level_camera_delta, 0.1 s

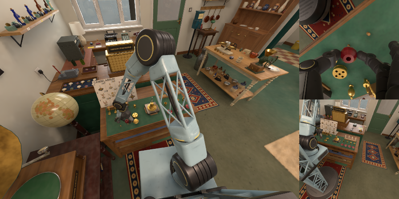R -212 825 458, 0 100 0, -94 0 33, 36, tips 0 -32 175, 30 99 175, 0 28 177, -30 99 175. Base. Head -8 49. Camera 909, 0 75 66, 100 0 0

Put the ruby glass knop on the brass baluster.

R505496504500500500485t500514495i500499500m500479493r500499500 B500500500 E499500
